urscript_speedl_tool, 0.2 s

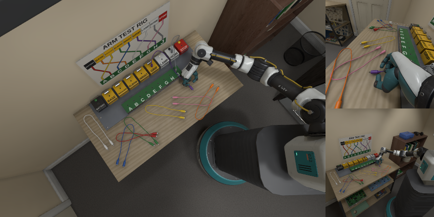R 185 1062 361, 25 87 -43, -85 -1 -52, 12, tips 17 28 107, 18 66 108, 6 44 74, -10 40 66, -21 40 59. Base. Camera 1096, 1 98 19, 100 -1 0

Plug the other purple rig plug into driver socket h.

speedl(in_tool([0.007, 0.008, 0.026, 0.34, -0.01, -0.56]), a=5)
rq_move(224)
set_thumb([0.000, 0.000, 0.000])
set_index([0.000, 0.000, 0.000])
set_middle([0.000, 0.000, 0.000])
set_ring([0.000, 0.000, 0.000])
set_little([0.000, 0.000, 0.000])
set_base([0.000, 0.000, 0.00])
